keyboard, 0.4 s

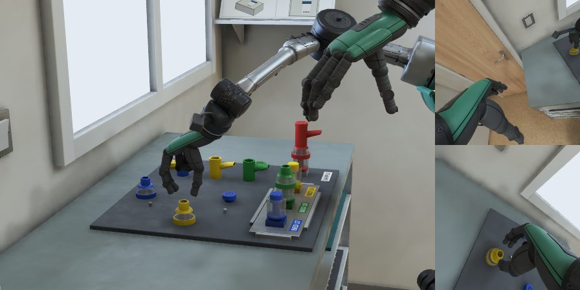R -77 469 1307, 0 100 1, -88 0 47, 34, tips 15 22 125, 24 72 126, 6 71 125, -10 40 66, -21 39 59. L 183 217 926, 1 100 0, 99 -1 11, 96, tips 15 12 123, 21 -106 124, 4 -106 125, -13 -107 122, -28 -104 102. Base. Camera 553, 0 28 96, 100 2 0

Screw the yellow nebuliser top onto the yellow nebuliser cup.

R> f1 w1 x1
